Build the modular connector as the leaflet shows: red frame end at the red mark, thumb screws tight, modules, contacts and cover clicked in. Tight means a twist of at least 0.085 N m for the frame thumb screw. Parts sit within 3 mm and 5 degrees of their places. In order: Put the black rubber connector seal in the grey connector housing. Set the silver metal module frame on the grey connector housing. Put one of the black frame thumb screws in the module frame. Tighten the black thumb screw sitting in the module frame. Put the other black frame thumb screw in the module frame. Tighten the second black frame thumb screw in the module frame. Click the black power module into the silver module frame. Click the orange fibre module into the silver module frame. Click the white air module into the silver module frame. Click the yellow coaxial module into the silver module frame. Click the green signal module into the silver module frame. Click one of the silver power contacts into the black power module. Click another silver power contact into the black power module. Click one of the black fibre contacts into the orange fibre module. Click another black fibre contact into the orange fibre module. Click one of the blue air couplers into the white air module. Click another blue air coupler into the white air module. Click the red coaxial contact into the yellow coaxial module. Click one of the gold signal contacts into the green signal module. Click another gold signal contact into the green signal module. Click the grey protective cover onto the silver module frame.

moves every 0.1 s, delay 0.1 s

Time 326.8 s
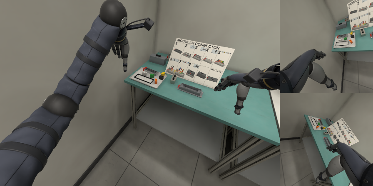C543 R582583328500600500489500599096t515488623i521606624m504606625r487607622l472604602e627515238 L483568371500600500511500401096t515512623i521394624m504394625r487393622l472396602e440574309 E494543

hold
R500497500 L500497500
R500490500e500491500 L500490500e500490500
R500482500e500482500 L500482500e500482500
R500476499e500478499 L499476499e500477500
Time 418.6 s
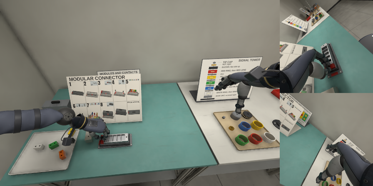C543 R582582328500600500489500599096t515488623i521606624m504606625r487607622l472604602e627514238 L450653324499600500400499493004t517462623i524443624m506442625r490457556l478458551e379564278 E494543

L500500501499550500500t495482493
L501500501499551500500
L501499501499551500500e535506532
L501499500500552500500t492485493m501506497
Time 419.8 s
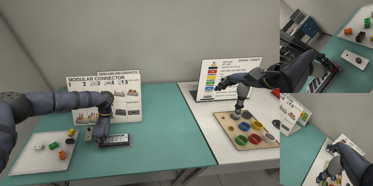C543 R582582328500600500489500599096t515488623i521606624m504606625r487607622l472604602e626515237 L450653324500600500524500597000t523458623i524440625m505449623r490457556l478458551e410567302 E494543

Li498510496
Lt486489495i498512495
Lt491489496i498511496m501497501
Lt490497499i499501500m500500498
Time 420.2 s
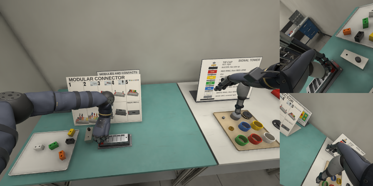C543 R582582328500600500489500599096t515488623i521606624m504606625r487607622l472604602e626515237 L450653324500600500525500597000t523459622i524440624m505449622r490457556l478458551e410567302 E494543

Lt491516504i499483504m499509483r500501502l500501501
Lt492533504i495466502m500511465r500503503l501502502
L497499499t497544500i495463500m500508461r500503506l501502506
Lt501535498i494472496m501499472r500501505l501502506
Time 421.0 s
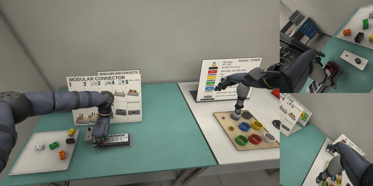C543 R582582328500600500489500599096t515488623i521606624m504606625r487607622l472604602e627515237 L450653324500600500524500597071t515511623i515395624m506457575r490460564l478461558e409567302 E494543

Lr500500502l501500502
Lr500500502
hold
hold
L502500499502506506500t500488502i500513502e512494506
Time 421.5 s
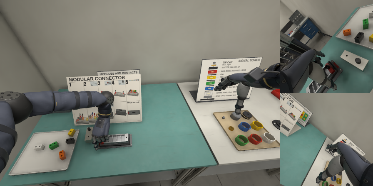C543 R582582328500600500489500599096t515488623i521606624m504606625r487607622l472604602e627515237 L450653324500600500524500597072t515512623i515395624m506456575r490460566l479461560e410567302 E494543

L503500498504511512500t500483502i500518502
L504499498505514514500i500515501
L503500498506514514500t500490500i500511500
L502500498507514514500t500491500i500511500
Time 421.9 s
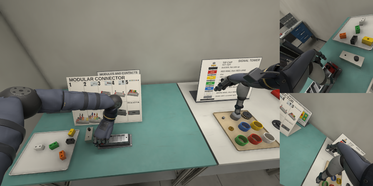C543 R582583328500600500489500599096t515488623i521606624m504606625r487607622l472604602e627515238 L451653323482598508542500591045t515495625i515414626m506456575r490460566l479461560e418564306 E494543

L501501497507514513500t500489500i500511500e515504504
L502501497508514513500t500490500i500512500
L502501497508513512500t500491500i500511500
L501500498509513511500t500491500i500506500
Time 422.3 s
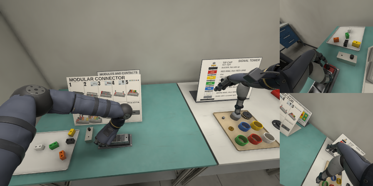C543 R582583328500600500489500599096t515488623i521606624m504606625r487607622l472604602e627515238 L451653323467591525560500580025t515482625i515429626m506456575r490460566l479461560e426565308 E494543

L501501498508512510500t500500499
L501501498505508506500t501488497i502514497m500500498r500500499l500500498
L500501499503504503500t502476493i504526491m500500497r500500497l500500497
Lt503465487i506533484m500500497
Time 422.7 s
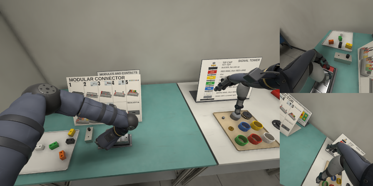C543 R582583328500600500489500599096t515488623i521606624m504606625r487607622l472604602e627515238 L451653323462585536569500572011t516473623i516439624m506456573r490460565l479461559e430565309 E494543

Lt499506502i498491502m500500502r500500501l500500501
L501499501t498510503i498487503m500500502
Lt498511504i498486503
Lt500500502i500500501r500500501l500500501
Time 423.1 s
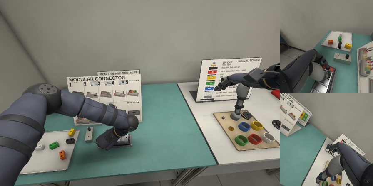C543 R582583328500600500489500599096t515488623i521606624m504606625r487607622l472604602e627515237 L451653323462585537570500572016t515474625i515431626m507456574r490460565l479461559e431565309 E494543

L500500499t500492500i500506500
Lt501490499i501508499
Lt500492499i501508499
Lt500495500i501506500
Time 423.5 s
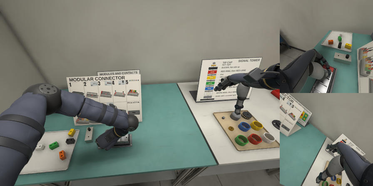C543 R582583328500600500489500599096t515488623i521606624m504606625r487607622l472604602e627515238 L451653323462585537569500572003t515466625i516439625m507456574r490460566l479461560e431565309 E494543

Lt500501500i500503500
L500500499500501500500t501485494i502515494m500500499r500500499l500500499
L499500499500507500500t504468484i506530484m500500497r500500497l501500497
L499500499499514500500t506458475i509539475e495501499
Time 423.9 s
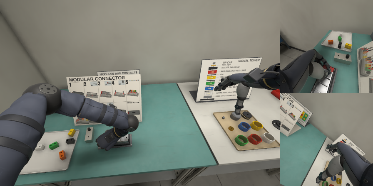C543 R582583328500600500489500599096t515488623i521606624m504606625r487607622l472604602e627515237 L451653322464585538572500569000t516464624i516442625m507456573r490460565l479461558e431565309 E494543

L499499499500518500500m500500497r500500497l501499497e490503498
L498499499500518500500t505459476m500500497r500500497
L498499499500518500500t504462479i508536478m500500497r500500497l500500498
L498499500500518500500t503461477i508537477m500500497r500500497l500500498e491499498
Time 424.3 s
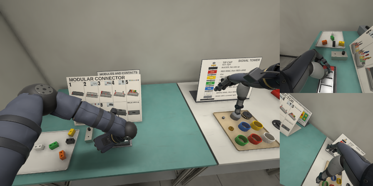C543 R582582328500600500489500599096t515488623i521606624m504606625r487607622l472604602e627515238 L451653322475585546588500548000t518464624i516442625m507456569r490460561l479460555e428564308 E494543

L498499500501518500500t503459476i508538476m500500497r500500497l500500498e487502497
L498499500501518500500m500500497l500499498
L498499500500519500500m500500497r500499498l500499498e488499497
L498499500500519500500e483503495
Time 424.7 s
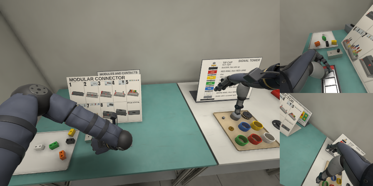C543 R582583328500600500489500599096t515488623i521606624m504606625r487607622l472604602e627515238 L451653322488585551598500522000t519464624i516442624m507456565r490460558l479459552e423565307 E494543

L498499500501518500500m500499498l500499499
L498499501501518500500t500459475r499499499l500499499
L498498502500519499500
L498498502500519499500
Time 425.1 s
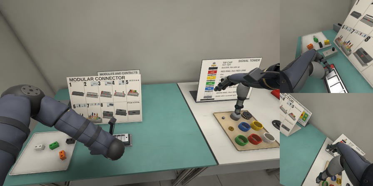C543 R582582328500600500489500599096t515488623i521606624m504606625r487607622l472604602e627515238 L450653322502585552600500495000t521464624i516443624m507455563r490459557l478458551e418563306 E494543

L498498502501518500500t498458475r500498499
L498498502501518500500
L499498502501519499500
L499498502501518499500e486491495
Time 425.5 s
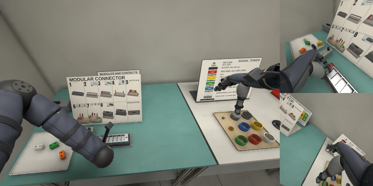C543 R582582328500600500489500599096t515488623i521606624m504606625r487607622l472604602e627515238 L450653322516585550595500469000t521464624i516443624m507455563r490457556l478458551e415558305 E494543

L500498502500511500500
L500499503500504500500
Lt497459475
hold
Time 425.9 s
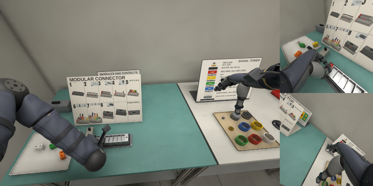C543 R582582328500600500489500599096t515488623i521606624m504606625r487607622l472604602e627515238 L450653322521585548592500460000t520463624i516443624m507455563r490457556l478458551e413557304 E494543

L501499503501499500500t499468484i506530484
L501499504501493499500t498488496i502511496
L502499504501486499500t500501500i500499500
L503500503501482500500t500501500i500498500
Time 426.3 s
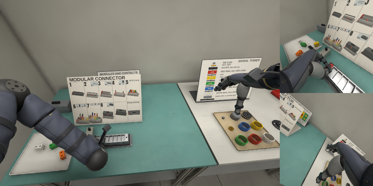C543 R582582328500600500489500599096t515488623i521606624m504606625r487607622l472604602e627515238 L450653322516585550595500470002t519466625i516442624m507455563r490457556l478458551e414559305 E494543

L503500503500480500500t501502499i500497500
L503501501500474500500t502503500i500497500
L503501499500467500500t498509499i499492500m500502503r500502504l501502502
L504500499499464500500t496507500m500501503r500501503l501503503
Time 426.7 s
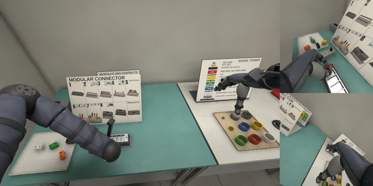C543 R582583328500600500489500599096t515488623i521606624m504606625r487607622l472604602e627515237 L450653322496585553600500507009t520470624i516436625m507456564r490458557l478459552e418566306 E494543

L504500500499464500500t496504500i499497500m499501507r500502506l500501504
L504501501500464500500i500500501m499500506r500500504l500501504
L503501502500465500500m500500505r500500504
L503500502500473500500m500500504r500500502
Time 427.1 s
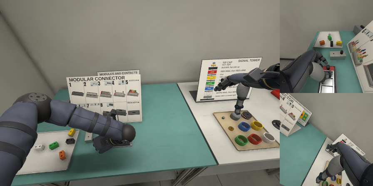C543 R582583328500600500489500599096t515488623i521606624m504606625r487607622l472604602e627515237 L451653322470585543582500557015t516474624i515432626m506457571r490459563l478461557e423573306 E494543

L502500501500481500500m500500502r500500502l501500502
L500500500500489500500m500500502r500500502
L500500500t499499500l500500502
L500499501500499500500r500501501
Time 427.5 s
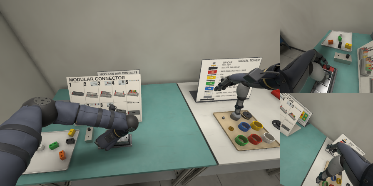C543 R582583328500600500489500599096t515488623i521606624m504606625r487607622l472604602e627515238 L451653323462585536569500572014t516474624i515433626m506457574r490459565l479461559e424576306 E494543

Lr500501501
L500500500
hold
Lt500497500i500505500
Lt500496500i500506500
Lt500496500i500506500
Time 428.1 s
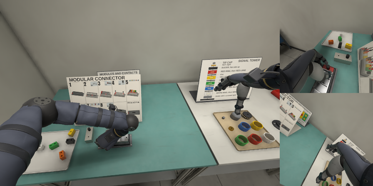C543 R582583328500600500489500599096t515488623i521606624m504606625r487607622l472604602e627515238 L451653323462585536569500572011t515472624i515435626m506457574r490460566l478461559e424576306 E494543

L499499500t500496500i501506500
Lt500497500i501506500
Lt500496500i500502499
L500500500501501500500t500496500i500501499
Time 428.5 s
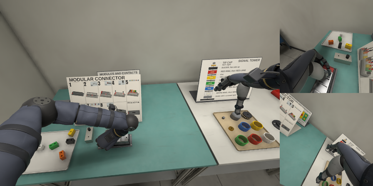C543 R582583328500600500489500599096t515488623i521606624m504606625r487607622l472604602e627515238 L451653323462585536569500572004t515468624i516441626m506457574r490460566l478461559e424576306 E494543

L500500500501508500500t501493498i502511497
L499500499500514500500t502478491i505528489m500500497r500500498l501499498
L498500498500517500500t505464481i509541476r500500497
L499500499500518500500t505460477i509543471m500500497r500500497l501500497
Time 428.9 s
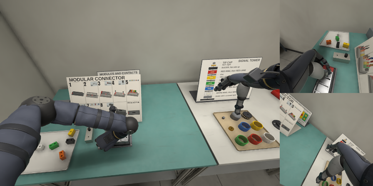C543 R582583328500600500489500599096t515488623i521606624m504606625r487607622l472604602e627515238 L451653323467585542579500562000t516465624i516443626m506457572r490460565l479461558e423574306 E494543

L499499499500519500500t505459476i510543471m500500497r500500497l500500498
L499499500500519500500m500500497r500500497l500500498
L498499500500518500500m500500497r500500497l500499498
L498499500500518500500m500500497r500500497l501499498
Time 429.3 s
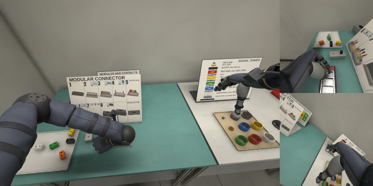C543 R582583328500600500489500599096t515488623i521606624m504606625r487607622l472604602e627515238 L450653322480585549592501538000t519465624i516443626m507457569r490460561l479461555e421571306 E494543

L498499500500518500500
L499499500500518499500t501459476m500500497r500499497l500499498
L499499499500519499500t500462479i509540475m500500497l500500498
L499499499501519500500t498469485i507535481m500500497l500500498
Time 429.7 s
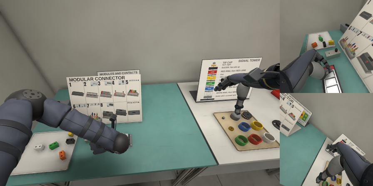C543 R582583328500600500489500599096t515488623i521606624m504606625r487607622l472604602e627515237 L450653322493585552599500512000t519464624i516443626m507456565r490459558l479459553e418566305 E494543

L498499499501518500500t498465481i508538477m500499498r499499499l500499499
L498499500500518499500t498461478i509541474
L499499501500519499500t499459476i510542472m500499499r500499499
L499499501500519500500t498459476r500498499
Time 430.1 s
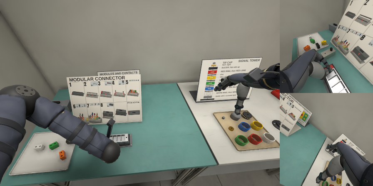C543 R582583328500600500489500599096t515488623i521606624m504606625r487607622l472604602e627515237 L450653323508585552599500485000t520465624i516444626m507455563r490458557l478458551e415562305 E494543

L498499498500518500500i509542471
L498499497500517500500t499461477
L497499495499511500500
Lt505464478i508537474
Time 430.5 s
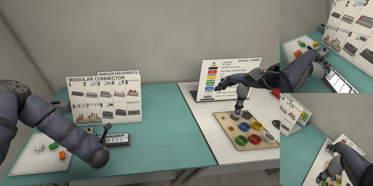C543 R582583328500600500489500599096t515488623i521606624m504606625r487607622l472604602e627515237 L451653324520584550593500462000t516461622i517449624m507455562r490457556l478458551e413558303 E494543

R498498497 L494499490
hold
Lt506464479i507535476
L494499490499498501500t506465480i507534476
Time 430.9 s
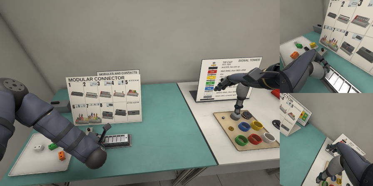C543 R582583328500600500489500599096t515488623i521606624m504606625r487607622l472604602e626514237 L451653324522584549591500459000t515460622i518451623m507455562r490457556l478458551e412557303 E494543

L494500490499491501500t504474487i505524485m500501503r500501502l500501501
R499498496 L495500490499484500500t501496498i500501497m500502507r500501504l501503503
L496500490499481500500t500512502i497483502m500500508r500503507l501502507
L497500490499480501500t500515502i497479503m499499507r500502507
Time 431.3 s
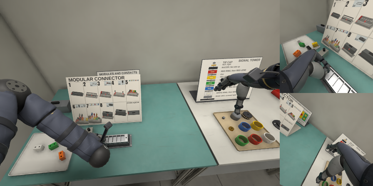C543 R582583328500600500489500599096t515488623i521606624m504606625r487607622l472604602e626515237 L451653324516584551596499472000t515461622i518451623m507457568r490458559l479460554e414560304 E494543

L498500490499473501500t499515502i496480502m499500505l500500504
L502500497500467500500t500507500i499492500
L505501501500464500500t500501500i500499500r500500502l500500501
L506501503500463500500t500498500i500503500m500500501
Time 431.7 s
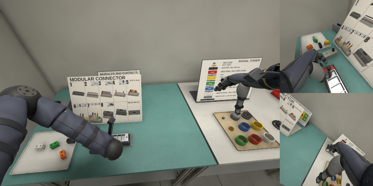C543 R582582328500600500489500599096t515488623i521606624m504606625r487607622l472604602e627515238 L450653323493585552599500513018t515476624i515430625m506457574r490460565l479461559e419568306 E494543

R501500500 L505501502500464500500i500503500r500500501
L503500501500465500500
L502500500500472500500
R499500500 L501500501500481500500
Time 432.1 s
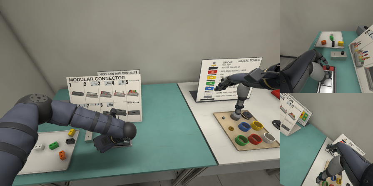C543 R582582328500600500489500599096t515488623i521606624m504606625r487607622l472604602e627515237 L451653323467585542579500562015t515474624i515432625m506457574r490460566l479461559e423575306 E494543

L500500501500490500500
L500500501500495500500
hold
hold
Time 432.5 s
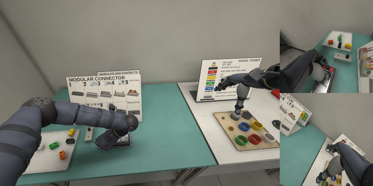C543 R582583328500600500489500599096t515488623i521606624m504606625r487607622l472604602e627515237 L451653323462585536569500572014t515474624i515432625m506457574r490460566l479461559e424576305 E494543

hold
hold
L500499500t500496500i500505500
hold
Lt500496500i500505500
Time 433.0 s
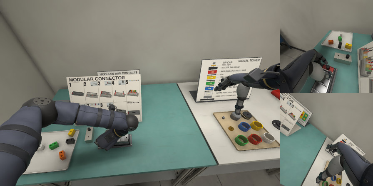C543 R582583328500600500489500599096t515488623i521606624m504606625r487607622l472604602e627515237 L451653323462585536569500572011t515472624i515435625m506457574r490460566l479461559e424576306 E494543

Lt500496500i501505500
Lt500496500i501505500
L500500499500502500500t500496500i501505500
L499500499500508500500t500496500i500501500
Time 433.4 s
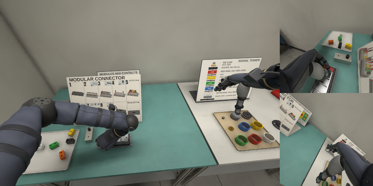C543 R582583328500600500489500599096t515488623i521606624m504606625r487607622l472604602e627515237 L451653323462585537569500572004t515467624i516440626m506456574r490460566l479461559e424576306 E494543

L498500499500514500500t501493498i501508497m500500499
L498500499500517500500t502476490i504524489m500500497r500500497l500500498
L498500498500518500500t505462480i508537478
L498499498500518500500t505459476i509539475m500500497r500500497l501500497
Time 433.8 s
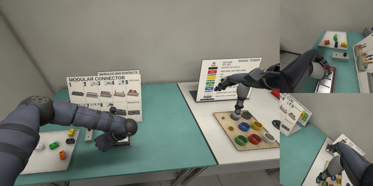C543 R582583328500600500489500599096t515488623i521606624m504606625r487607622l472604602e627515237 L450653322470585544583500556001t516465624i516443625m506456573r490460564l479461558e422573306 E494543

L498499499500518500500t505459476i509539475m500500497r500500497
L498499499500518500500m500500497r500500497l501499498
L498499499500518500500t503459476m500500497r500500497l500500498
L498499500501518500500m500500497r500500497l500500498
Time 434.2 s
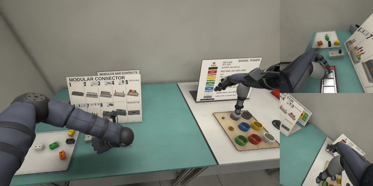C543 R582583328500600500489500599096t515488623i521606624m504606625r487607622l472604602e627515237 L450653322483585550595501532000t519465624i516443625m506456569r490460561l479460555e420570306 E494543

L498498499501519500500
L498498499500519500500t499465481i507534480m500500497r500499497l500499498
L498498499500518500500t496472487i505527487m500500497l500499498
L498498499500518499500t495476489i504522490m500500497r500499498l500499498
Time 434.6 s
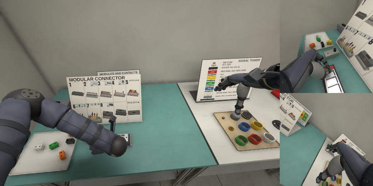C543 R582583328500600500489500599096t515488623i521606624m504606625r487607622l472604602e627515237 L450653322497585553600501505000t520465624i516444624m506456566r490459558l479460553e417566305 E494543

L498498500500518499500t496471486i505526487m500500497r500499499
L498499500500519500500t496467484i506530484m500499498l500499499
L498499500501519500500t497463480i507534480r499498499
L498499499500518500500t498460477i508537476
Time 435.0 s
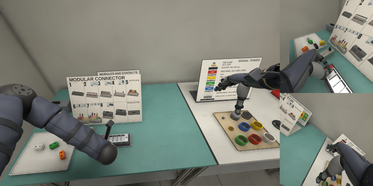C543 R582583328500600500489500599096t515488623i521606624m504606625r487607622l472604602e627515237 L450653323511585552598500478000t519465624i516444625m506455562r490458556l478459551e414561304 E494543

L498498498500517500500t499458476i508538475
L499498497500511500500
hold
hold
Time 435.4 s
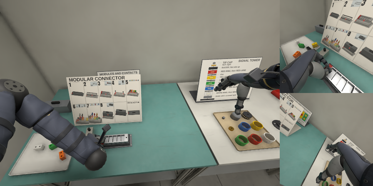C543 R582583328500600500489500599096t515488623i521606624m504606625r487607622l472604602e627515237 L450653323521585549592501460000t520464624i516444624m506455562r490457556l478458551e412558303 E494543

Lt499469485i506530483
L499496496499500499500t499489496i502511496
R499499498 L497485496498497498500t502502500i500499500
L495474498496492497500t501503500i499498500
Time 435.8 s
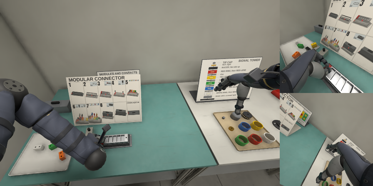C543 R582583328500600500489500599096t515488623i521606624m504606625r487607622l472604602e627515237 L450653323522585548591500460000t519464624i517444625m506455562r490457556l478458551e411555303 E494543

L492476500492484494500t501504500i499497500
L492487505489476490500t499510501i499490501m500501504r500501504l500501503
L491495509487472489500t497508501
L490498510487471490500i499494500m500501508r500502507l501502506
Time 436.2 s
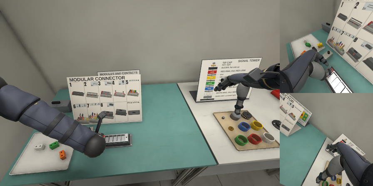C543 R582583328500600500489500599096t515488623i521606624m504606625r487607622l472604602e627515238 L447645324519588544597488481007t519469624i516440625m506455563r490458557l478459552e405549301 E494543

L489499509487471490500t497502500i499497500m500500505l500501503
L490499508488470491500m500499504r500499503l500500503
L490499507488470492500m500500502r500500502l500500502
L490500507488470493500t499500500m500500502r500500502
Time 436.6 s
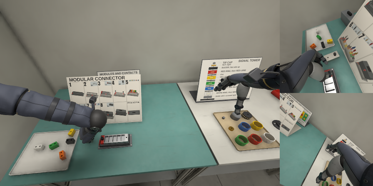C543 R582583328500600500489500599096t515488623i521606624m504606625r487607622l472604602e627515238 L443644327515592535593475527015t516474625i515433625m506456570r490459563l478460557e400549297 E494543

L490501508489470494500m500500502
L490501508490470494500m500500502r500501501l501500501
L490502508490469495500
L490502508490469496500m500500501
